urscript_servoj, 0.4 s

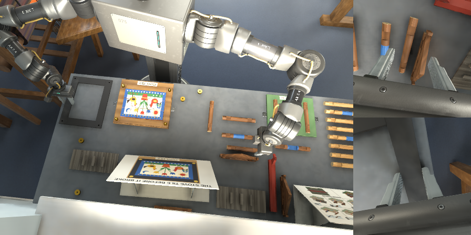R joints 86 64 -122 127 -54 -29 -45, 374 -378 16, 18 3 -98, 17 -99 0, 37. L joints 112 85 -120 101 -81 0 26, 360 605 122, 0 0 -100, 98 19 0, 63. Torso joints 691. Base. Camera 714 320 1179, -34 -9 -94, -29 96 1
servoj([1.5090, 1.1092, -2.1331, 2.2185, -0.9376, -0.5123, -0.7821]) # right
rq_move(170) # right
servoj([1.9523, 1.4893, -2.0978, 1.7602, -1.4172, 0.0022, 0.4509]) # left
rq_move(110) # left
set_torso([0.691])
set_base([0.000, 0.000, 0.0000])

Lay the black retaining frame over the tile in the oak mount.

servoj([1.6786, 1.0800, -2.0841, 2.4108, -1.1535, -0.4143, -0.5981]) # right
rq_move(197) # right
servoj([1.9503, 1.4874, -2.0992, 1.7554, -1.4143, 0.0039, 0.4478]) # left
set_base([0.000, 0.000, -0.0003])
